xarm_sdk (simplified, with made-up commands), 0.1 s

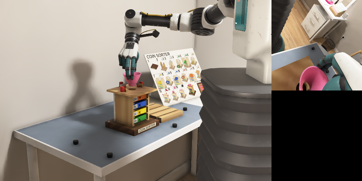R 343 -550 235, 2 0 -100, 20 98 0, 68, tips 15 4 124, 23 86 125, 7 87 125, -10 42 57, -22 41 52. Base. Camera 349 850 516, -1 -97 -24, -100 2 -1
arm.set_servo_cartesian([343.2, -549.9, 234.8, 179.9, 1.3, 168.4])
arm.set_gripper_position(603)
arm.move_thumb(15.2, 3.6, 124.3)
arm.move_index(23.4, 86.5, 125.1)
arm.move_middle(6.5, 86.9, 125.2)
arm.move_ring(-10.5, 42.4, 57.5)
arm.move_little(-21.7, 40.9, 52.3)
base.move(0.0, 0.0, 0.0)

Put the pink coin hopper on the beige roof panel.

arm.set_servo_cartesian([343.8, -549.3, 219.2, 180.1, 1.8, 168.5])
arm.set_gripper_position(470)
arm.move_thumb(16.0, 11.0, 124.7)
arm.move_index(23.6, 82.8, 125.3)
arm.move_middle(6.5, 82.7, 124.3)
arm.move_ring(-10.6, 42.6, 57.4)
arm.move_little(-21.3, 40.8, 52.8)
base.move(-0.1, 0.1, 0.0)
